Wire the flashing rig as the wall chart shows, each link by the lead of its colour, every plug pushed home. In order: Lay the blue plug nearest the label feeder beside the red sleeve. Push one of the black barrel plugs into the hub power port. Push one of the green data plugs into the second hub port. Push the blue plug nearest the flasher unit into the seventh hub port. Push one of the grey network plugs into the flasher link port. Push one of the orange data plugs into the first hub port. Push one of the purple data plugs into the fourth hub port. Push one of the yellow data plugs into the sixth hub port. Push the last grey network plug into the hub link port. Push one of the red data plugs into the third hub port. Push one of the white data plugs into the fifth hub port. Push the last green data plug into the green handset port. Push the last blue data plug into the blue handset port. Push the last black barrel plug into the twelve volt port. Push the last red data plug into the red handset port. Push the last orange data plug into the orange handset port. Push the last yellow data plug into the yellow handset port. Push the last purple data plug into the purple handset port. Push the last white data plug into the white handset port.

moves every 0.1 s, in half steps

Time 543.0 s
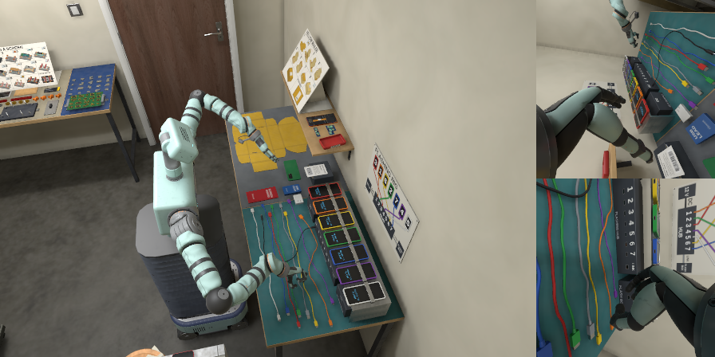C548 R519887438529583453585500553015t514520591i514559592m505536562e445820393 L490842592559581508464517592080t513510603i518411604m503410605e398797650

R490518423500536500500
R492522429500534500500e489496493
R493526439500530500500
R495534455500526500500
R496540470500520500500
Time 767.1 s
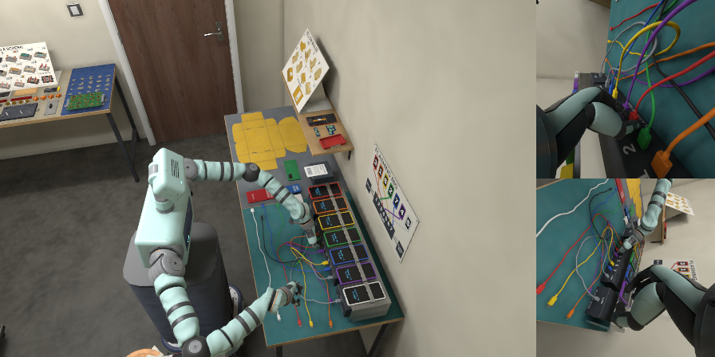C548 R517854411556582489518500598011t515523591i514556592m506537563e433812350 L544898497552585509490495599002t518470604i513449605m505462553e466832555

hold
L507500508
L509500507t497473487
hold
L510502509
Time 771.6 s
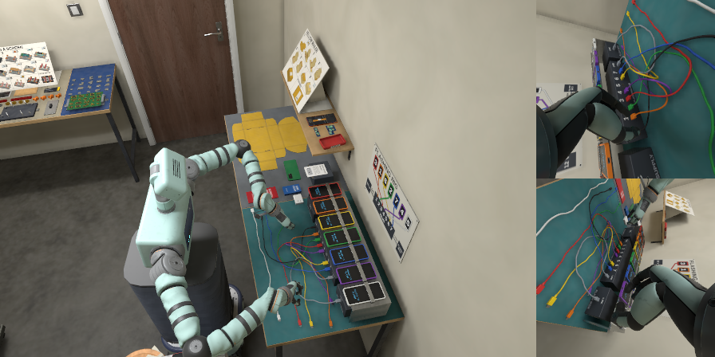C548 R518854411556582489518500598011t515523591i514556592m506537563e432812350 L509881516539584538434497575013t513478605i513443606m505463561e454821584

L438502552502462499500
L438502552502464499500
L438500554502464499500
L438502554500462500500e475506519
L440504551500462500500
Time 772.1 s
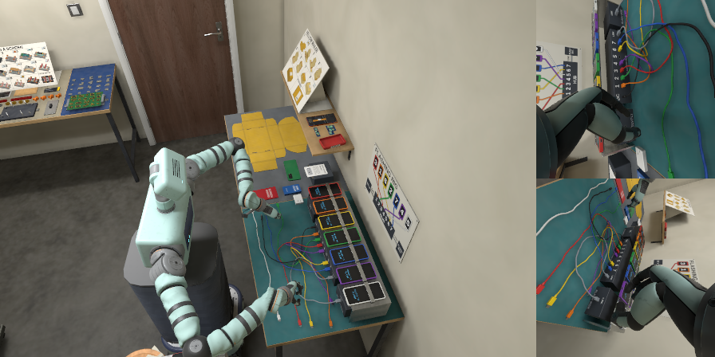C548 R518854411556582489518500598011t515523591i514556592m506537563e432812350 L492882531524584548412498548013t513479605i513443606m505463562e446824591

L442506551502464499500
L442510551503464501500
L445512549502462499500
L447514547502462499500
L445514547502464499500
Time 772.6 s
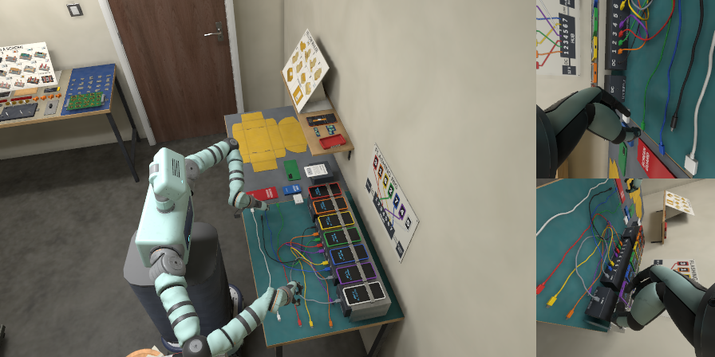C548 R518855411556582489518500598011t515523591i514556592m506537563e432812350 L477885544507584553401499515013t513479605i513443606m505463562e439829595

L445516549502464499500e477514513
L450520543501464502500
L458524538501468502500
L468532529502474499500
L477540519502478499500
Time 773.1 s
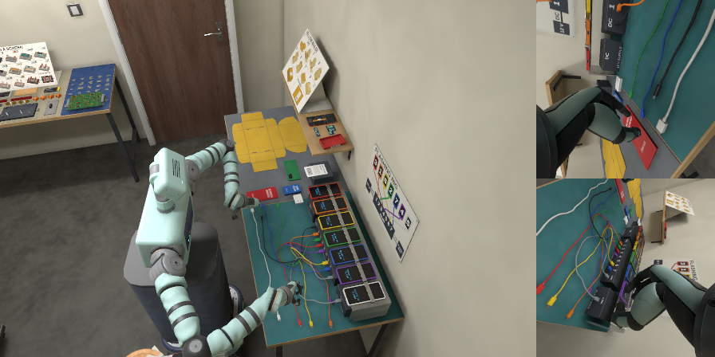C548 R518854411556582489518500598011t515523591i514556592m506537563e432812350 L465893554492584553401499486013t513479605i513443606m505463562e432834598

L487542511500484500500
L495540504500490500500
L498528501500494500500
L498516501500496500500
L498506501
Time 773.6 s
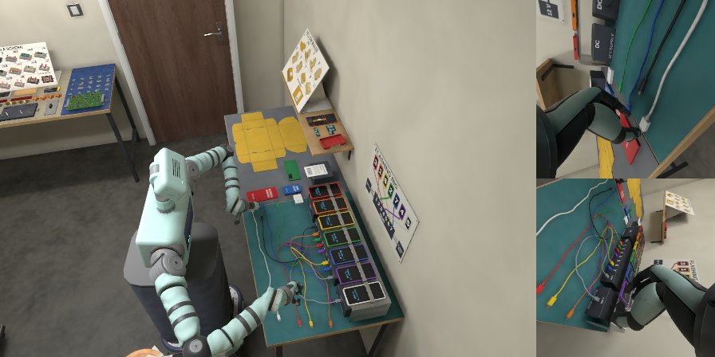C548 R518855411556582489518500598011t515523591i514556592m506537563e432813350 L464902555487584553402499478013t513479605i513443606m505463562e431840596

L497500499
hold
hold
hold
Le472528499
Le437562497
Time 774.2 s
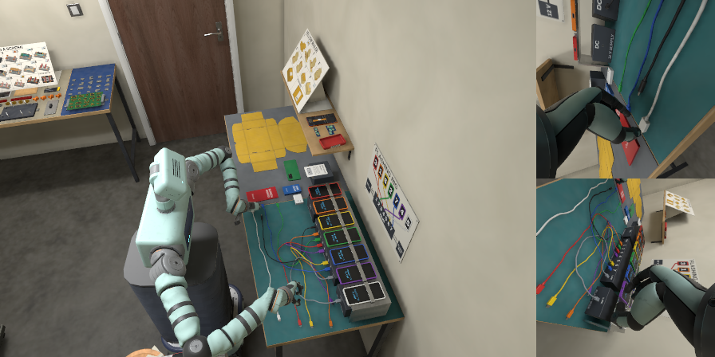C548 R518855411556582489518500598011t515523591i514556592m506537563e432812350 L464902555487584553402499478013t513479605i513443606m505463562e428843596

L496498501e422576490
Le418578478
Le419578469
Le424574459
Le427568450
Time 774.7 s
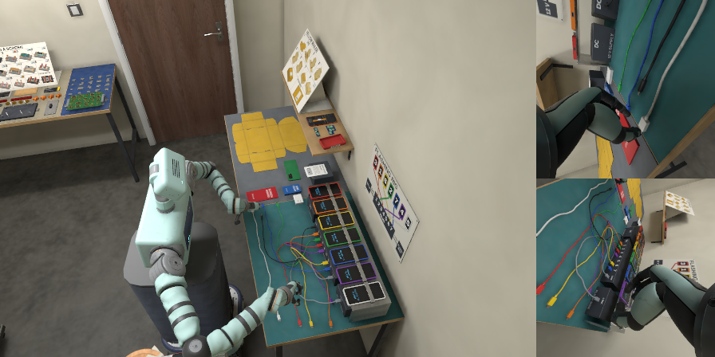C548 R518855411556582489518500598011t515523591i514556592m506537563e432813350 L464902555487584552402498478013t513479605i513443606m505463562e407864590

Le430562440
Le435558432
Le451544441
L498498501
hold
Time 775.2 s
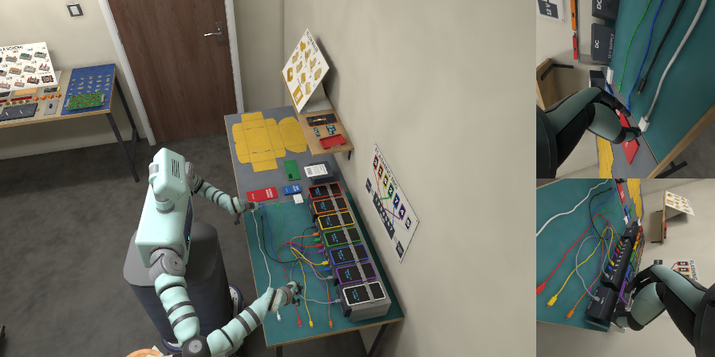C548 R517854411556582489518500598011t515523591i514556592m506537563e433813350 L464902555487584553402499478013t513479605i513443606m505463562e392876576

hold
hold
L496506501
L497516503
L499522504500498500500
